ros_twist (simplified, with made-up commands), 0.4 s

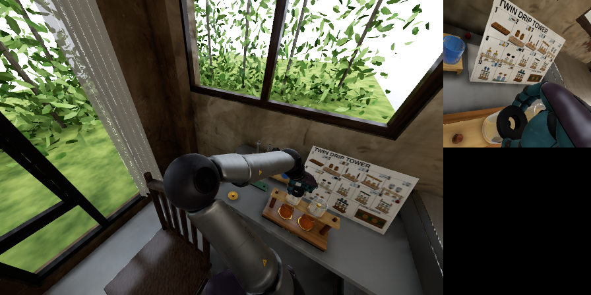R 367 -237 987, -7 -1 -100, 14 -99 0, 49, tips 15 14 124, 24 79 125, 6 79 125, -10 43 56, -22 42 51. Base. Camera 27 142 1528, 78 -11 -62, -14 -99 0

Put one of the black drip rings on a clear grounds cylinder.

twist: {linear: {x: -0.003, y: 0.003, z: -0.006}, angular: {x: 0.01, y: -0.07, z: 0.00}}
gripper: {position: 0.034}
thumb: {thumb_x: 0.000, thumb_y: 0.000, thumb_z: 0.000}
index: {index_x: 0.000, index_y: 0.000, index_z: 0.000}
middle: {middle_x: 0.000, middle_y: 0.000, middle_z: 0.000}
ring: {ring_x: 0.000, ring_y: 0.000, ring_z: 0.000}
little: {little_x: 0.000, little_y: 0.000, little_z: 0.000}
cmd_vel: {linear: {x: 0.000, y: 0.000}, angular: {z: 0.000}}
